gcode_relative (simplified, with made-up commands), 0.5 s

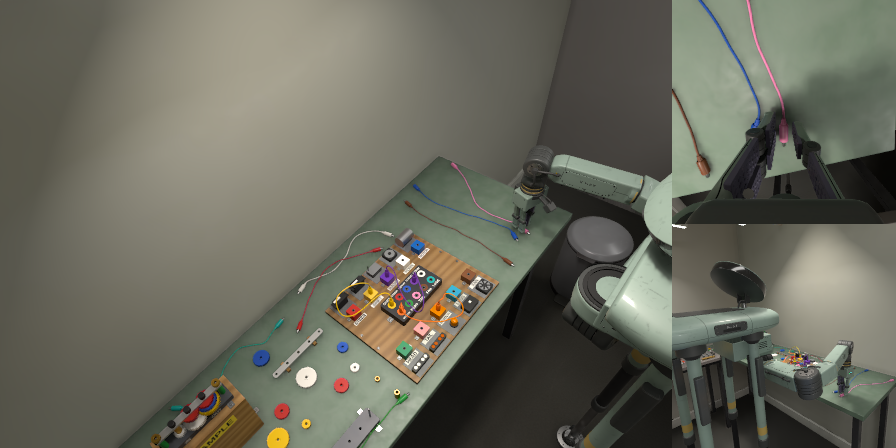R 534 -305 31, 0 0 -100, -29 -96 0, 21. Base. Camera 208 680 1129, 53 -42 -73, -72 -68 -14

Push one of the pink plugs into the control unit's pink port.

G91 G1 X-0.2 Y0.5 Z-7.2 A0.0 B0.0 C0.0 S9.4
